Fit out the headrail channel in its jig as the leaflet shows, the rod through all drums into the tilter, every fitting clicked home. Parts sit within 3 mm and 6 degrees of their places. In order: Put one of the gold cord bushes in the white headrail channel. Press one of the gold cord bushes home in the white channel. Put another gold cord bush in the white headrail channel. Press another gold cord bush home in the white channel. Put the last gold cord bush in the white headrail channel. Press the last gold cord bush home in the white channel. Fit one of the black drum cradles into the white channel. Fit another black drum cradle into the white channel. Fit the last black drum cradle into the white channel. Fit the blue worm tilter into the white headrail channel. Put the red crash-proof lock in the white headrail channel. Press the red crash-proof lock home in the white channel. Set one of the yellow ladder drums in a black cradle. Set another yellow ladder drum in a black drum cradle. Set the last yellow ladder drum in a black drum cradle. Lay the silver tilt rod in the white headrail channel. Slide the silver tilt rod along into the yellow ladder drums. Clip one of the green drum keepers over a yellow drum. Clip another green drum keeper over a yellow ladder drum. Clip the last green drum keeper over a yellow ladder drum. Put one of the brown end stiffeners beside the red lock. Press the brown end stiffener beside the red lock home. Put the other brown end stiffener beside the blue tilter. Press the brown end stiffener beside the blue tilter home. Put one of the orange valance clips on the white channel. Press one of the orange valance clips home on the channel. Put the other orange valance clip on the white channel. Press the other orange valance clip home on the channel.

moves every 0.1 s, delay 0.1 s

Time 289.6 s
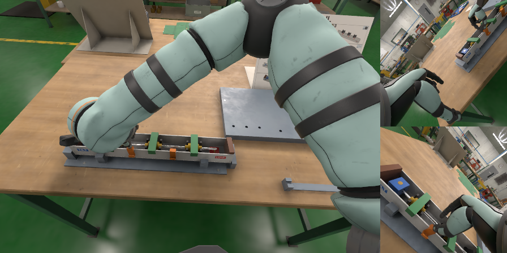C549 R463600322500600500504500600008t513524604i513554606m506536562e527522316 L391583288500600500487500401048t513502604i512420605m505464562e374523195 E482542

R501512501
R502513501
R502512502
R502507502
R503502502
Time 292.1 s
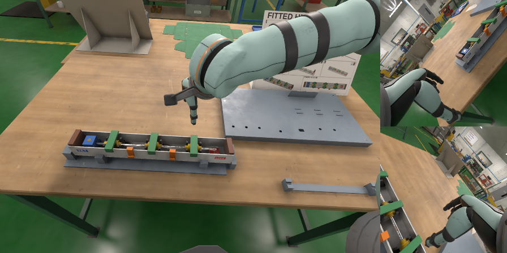C549 R509580335500600500469499595047t513499605i513580606m506536562e590520310 L391583288500600500487500401048t513502604i512420605m505464562e373523194 E482542

R559499517499485500500
R555499516500487500500
R549499514501490499500
R539499511500492499500
R529499508500494499500
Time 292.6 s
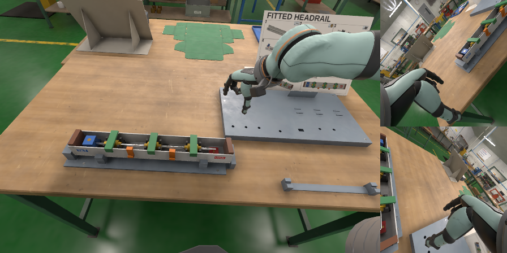C549 R536580344500600500448500585047t513498604i513580606m506536562e614525289 L391583288500600500487500401048t513502604i512420605m505464562e373523195 E482542

R516499505
R506499501
hold
R499498499500500500500
hold
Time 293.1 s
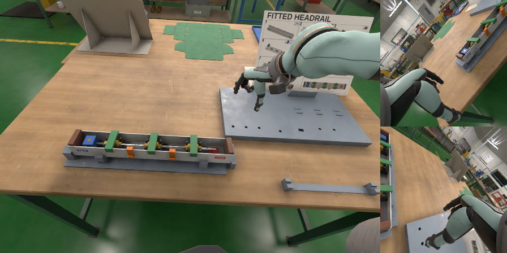C549 R541580345500600500446500584047t513498604i513580606m506536562e616525286 L391583288500600500487500401048t513502604i512420605m505464562e373524195 E482542

hold
hold
hold
hold
hold
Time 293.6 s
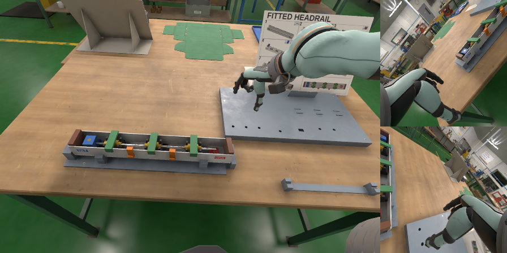C549 R541580345500600500446500584047t513498604i513580606m506536562e616525287 L391583288500600500487500401048t513502604i512420605m505464562e373523195 E482542

hold
hold
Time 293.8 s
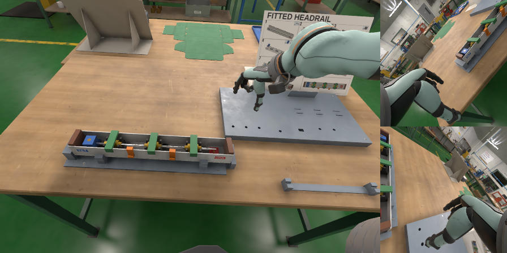C549 R541580345500600500446500584047t513498604i513580606m506536562e616525287 L391583288500600500487500401048t513502604i512420605m505464562e373523195 E482542

hold
R501499499
done
